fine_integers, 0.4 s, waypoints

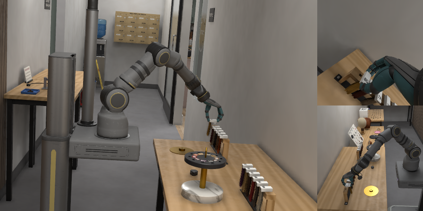R 548 279 144, 9 0 -100, 100 -2 9, 31, tips 13 15 104, 18 59 105, 3 59 105. Base. Camera 89 -1733 594, 9 98 -19, 99 -7 8
54819,27892,14355,22017,21562,968,3121,1322,1527,10431,1820,5894,10539,343,5922,10537,0,0,0

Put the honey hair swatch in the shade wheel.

49545,17569,18236,24905,18175,750,1660,1385,2966,10087,1781,4985,10354,354,5358,10359,1,-10,-2
